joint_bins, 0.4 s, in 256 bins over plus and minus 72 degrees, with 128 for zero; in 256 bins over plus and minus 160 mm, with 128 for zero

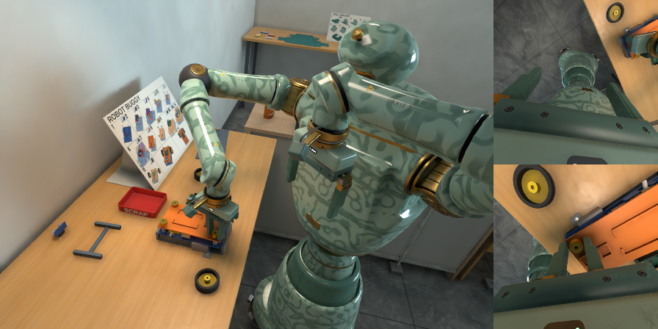R joints 111 26 -121 113 -109 74 -141, 424 -106 80, 0 0 -100, 40 -92 0, 27. L joints 142 33 -98 121 162 -104 117, 333 103 350, 0 0 -100, 0 -100 0, 110. Torso joints 294. Base. Camera 716 399 728, -49 -66 -57, -84 54 9

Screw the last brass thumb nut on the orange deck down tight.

130 127 126 128 130 126 105 64 128 128 128 128 128 128 128 255 128 128 128 128
